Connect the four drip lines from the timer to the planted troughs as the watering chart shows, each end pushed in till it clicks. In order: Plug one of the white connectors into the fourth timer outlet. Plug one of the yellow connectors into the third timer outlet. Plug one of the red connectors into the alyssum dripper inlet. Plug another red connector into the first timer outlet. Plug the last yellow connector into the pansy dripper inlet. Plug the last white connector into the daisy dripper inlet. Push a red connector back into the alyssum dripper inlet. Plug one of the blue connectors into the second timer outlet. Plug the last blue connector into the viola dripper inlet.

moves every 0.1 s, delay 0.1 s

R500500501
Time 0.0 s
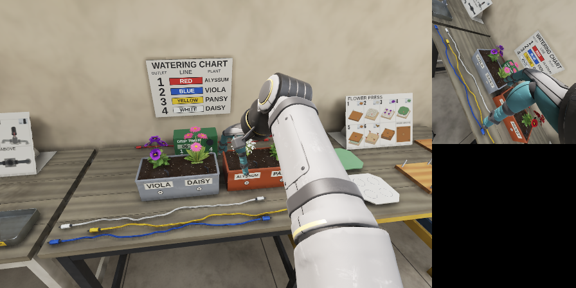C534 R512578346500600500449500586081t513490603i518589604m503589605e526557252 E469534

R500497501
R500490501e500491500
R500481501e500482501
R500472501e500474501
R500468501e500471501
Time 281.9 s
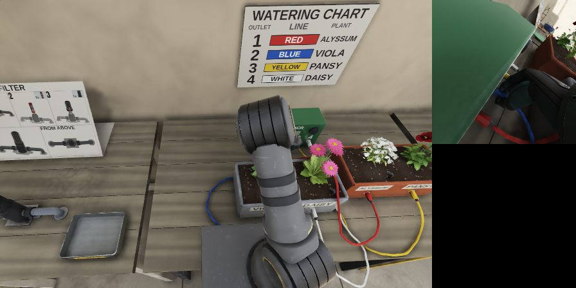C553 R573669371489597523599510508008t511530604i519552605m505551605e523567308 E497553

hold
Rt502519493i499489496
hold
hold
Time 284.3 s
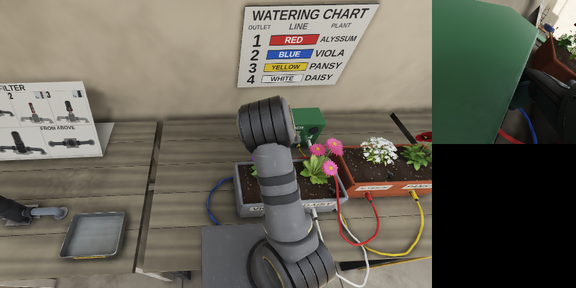C553 R572669373489597523599510508008t511530604i520552605m506550605e523568309 E497553

Rt500499500i500502500m500502500
Rt500499499m500502499
R501498499t500498500i500502500m500503500
R502487498500499500500t501492500i500506500m500506500
R502474496499497500500t501492500
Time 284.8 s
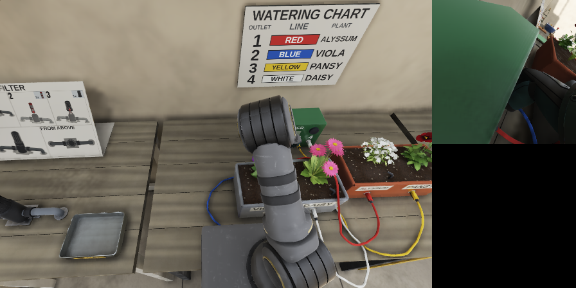C553 R573668372488597523599510508017t511526604i520555605m506554605e523567308 E497553

R499464493498491499500t501495500i500503500
R496460490496485498500t501498500
R491458490496480497500i500499500
R488456491495478497500
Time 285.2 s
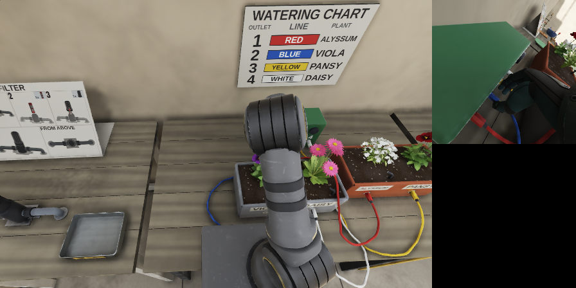C553 R572658370488597519598509518025t512521604i520559605m506558605e526558299 E497553

R485454493495477496500
R484453495495477496500
R483452496496476496500
R483451497496476496500
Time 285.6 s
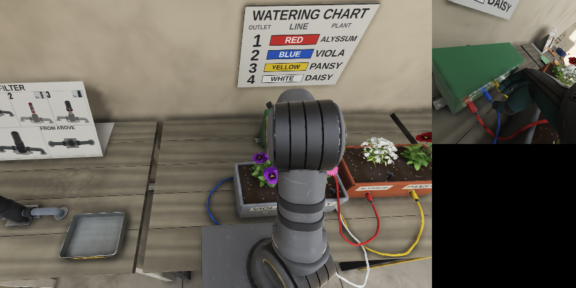C553 R567644368488599511591506541025t512520604i520558605m506558605e532550286 E497553

R482451497496476495500
R482451497496476495500
R481451497497477495500
R481451498497477495500
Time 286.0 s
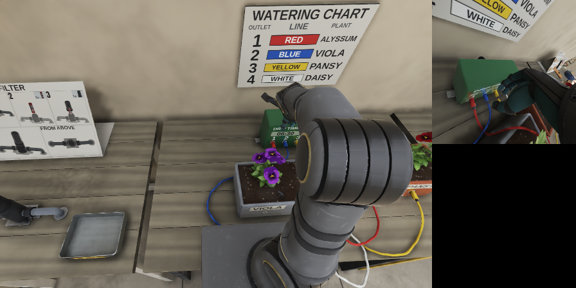C553 R561629366491599504577504563025t512520604i520558605m506558605e538547274 E497553

R482451498498477494500
R482452498498477494500
R483455497498478495500
R484459498498480496500
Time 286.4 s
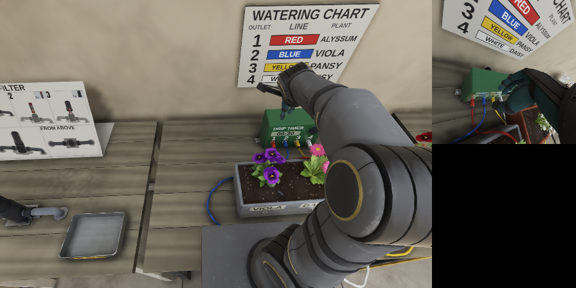C553 R555612365498600500557501582025t512520604i520558605m506558605e543546266 E497553

R487466498499484496500
R490473499499487497500
R494483499
R497491500
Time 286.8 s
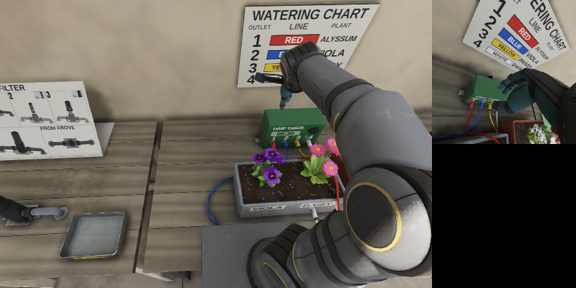C553 R552603365501600499544500590025t512520604i520558605m506558605e545546262 E497553

hold
hold
hold
hold
hold
